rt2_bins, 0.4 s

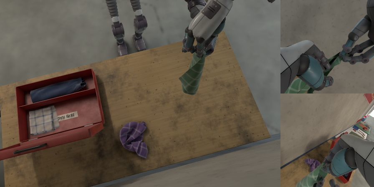R 905 72 1422, 15 -2 -99, 33 -94 7, 0, tips 22 52 154, 30 65 156, 6 60 153. L 865 77 1344, 62 -75 -23, -77 -64 -1, 24, tips 21 -36 153, 30 -80 155, 6 -80 155. Base. Camera 1165 -187 2020, -29 6 -96, 30 95 -4

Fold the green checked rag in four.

0 128 128 128 128 128 128 255 128 128 128 128 128 128 128 128 128 133 116 117 126 128 128 204 128 128 128 128 128 128 128 128 128 128 128 128
